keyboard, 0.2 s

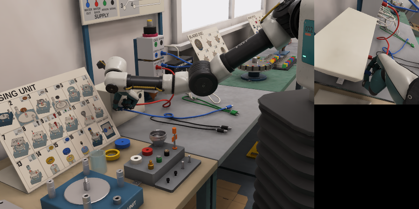R -169 476 1251, -34 94 5, 64 20 74, 1, tips 16 35 105, 18 57 107, 6 45 63, -10 43 56, -22 42 51. Base. Camera 548, -1 34 94, 100 4 0

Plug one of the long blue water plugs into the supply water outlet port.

> a3 r1 e1 x1
